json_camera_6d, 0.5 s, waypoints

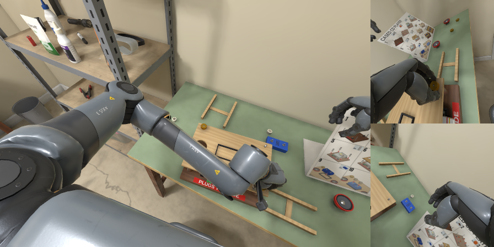R 450 8 479, 1 61 79, 8 -79 61, 30, tips 17 24 123, 26 70 124, 6 70 125, -13 40 67. L 256 206 549, -1 60 80, -98 14 -13, 29, tips 17 -24 123, 26 -70 125, 6 -69 124, -13 -40 66. Base. Camera 1494, 0 -60 -80
{"right": {"position": [0.450, 0.008, 0.479], "rotation": [-0.997, -0.059, 0.055, 0.080, -0.789, 0.609], "gripper": 0.030, "thumb": [0.017, 0.024, 0.123], "index": [0.026, 0.070, 0.124], "middle": [0.006, 0.070, 0.125], "ring": [-0.013, 0.040, 0.067]}, "left": {"position": [0.256, 0.206, 0.549], "rotation": [0.189, 0.785, -0.590, -0.982, 0.142, -0.125], "gripper": 0.029, "thumb": [0.017, -0.024, 0.123], "index": [0.026, -0.070, 0.125], "middle": [0.006, -0.069, 0.124], "ring": [-0.013, -0.040, 0.066]}, "base": [0.000, 0.000, 0.000]}

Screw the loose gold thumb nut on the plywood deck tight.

{"right": {"position": [0.451, 0.008, 0.478], "rotation": [-0.997, -0.059, 0.055, 0.081, -0.789, 0.609], "gripper": 0.030, "thumb": [0.017, 0.024, 0.123], "index": [0.026, 0.069, 0.124], "middle": [0.006, 0.070, 0.125], "ring": [-0.013, 0.041, 0.065]}, "left": {"position": [0.257, 0.209, 0.550], "rotation": [0.871, 0.397, -0.291, -0.492, 0.694, -0.526], "gripper": 0.029, "thumb": [0.017, -0.024, 0.123], "index": [0.025, -0.069, 0.125], "middle": [0.006, -0.069, 0.124], "ring": [-0.013, -0.040, 0.067]}, "base": [0.000, 0.000, 0.001]}
